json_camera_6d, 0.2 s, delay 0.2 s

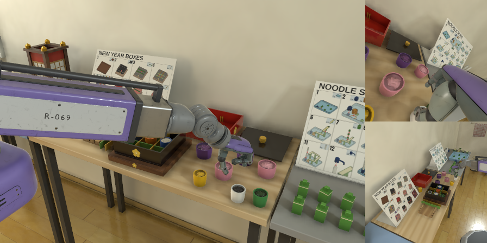R 156 133 908, 10 87 49, 89 -30 35, 29, tips 15 15 122, 15 80 123, 6 36 87, -9 31 78, -18 32 70. Base. Camera 619, 0 -89 -45
{"arm": {"position": [0.156, 0.133, 0.908], "rotation": [-0.454, -0.400, 0.796, 0.886, -0.298, 0.355], "gripper": 0.029, "thumb": [0.015, 0.015, 0.122], "index": [0.015, 0.080, 0.123], "middle": [0.006, 0.036, 0.087], "ring": [-0.009, 0.031, 0.078], "little": [-0.018, 0.032, 0.070]}, "base": [0.000, 0.000, 0.000]}

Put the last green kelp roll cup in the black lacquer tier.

{"arm": {"position": [0.215, 0.173, 0.868], "rotation": [-0.423, -0.401, 0.813, 0.898, -0.308, 0.315], "gripper": 0.028, "thumb": [0.015, 0.014, 0.122], "index": [0.015, 0.080, 0.123], "middle": [0.006, 0.036, 0.086], "ring": [-0.009, 0.031, 0.077], "little": [-0.018, 0.032, 0.070]}, "base": [0.000, 0.000, 0.000]}
